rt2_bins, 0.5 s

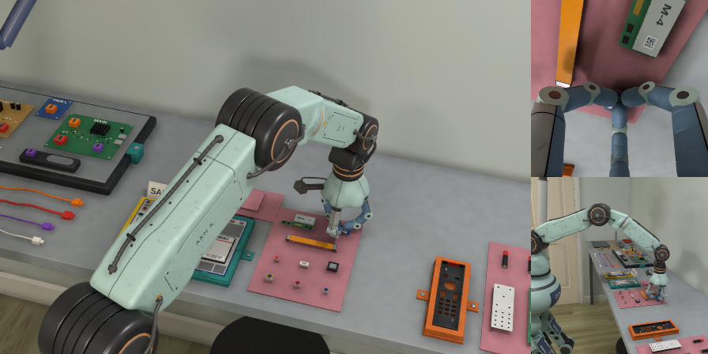R 628 -37 862, 0 0 -100, 99 13 0, 7, tips 0 -11 133, 10 6 133, -10 6 133. Base. Camera -501 -532 1989, 66 40 -63, 54 -84 4

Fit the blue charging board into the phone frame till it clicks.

0 110 140 147 127 129 130 255 128 128 128 128 128 128 128 128 128 128 128 128
